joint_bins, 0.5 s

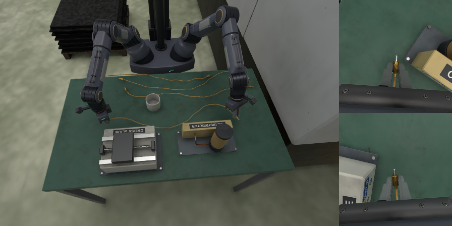R joints -4 48 -25 59 -1 71 59, 603 -325 934, 0 0 -100, -95 -32 0, 12. L joints 5 40 -7 72 -28 48 32, 631 366 935, 30 17 -94, 49 -87 0, 12. Torso joints 487. Base. Camera 1095 -37 1785, -51 5 -86, 9 100 0

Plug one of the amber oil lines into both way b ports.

129 119 142 137 115 128 67 0 120 114 134 153 124 120 116 0 128 128 128 128
